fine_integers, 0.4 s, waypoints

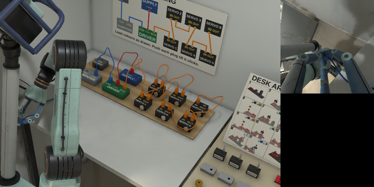R 74 302 50, -70 3 -71, 71 -3 -70, 10, tips 0 -13 143, 11 -3 143, -14 -5 145. Base. Camera -636 -673 1152, 66 40 -64, 56 -83 5
7439,30180,4967,-17976,-17254,7047,1016,0,-1287,14336,1143,-295,14320,-1364,-511,14462,0,0,0

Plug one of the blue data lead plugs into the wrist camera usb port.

7988,22525,5273,-18412,-17726,6595,1808,0,-208,13727,-2124,-1217,11842,2253,-1168,11780,5,1,0
